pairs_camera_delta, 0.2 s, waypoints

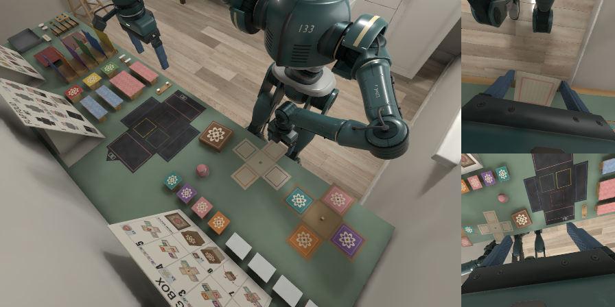R -233 -288 674, 8 49 87, -74 -55 38, 110. L 202 -34 942, 8 49 87, 67 62 -41, 92. Base. Camera 1643, -8 -49 -87

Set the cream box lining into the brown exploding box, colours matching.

R: position x=+0 y=+0 z=+0 | L: position x=+0 y=+0 z=+0 grip=-20 | base forward=+0 left=+0 turn_left=+0.0
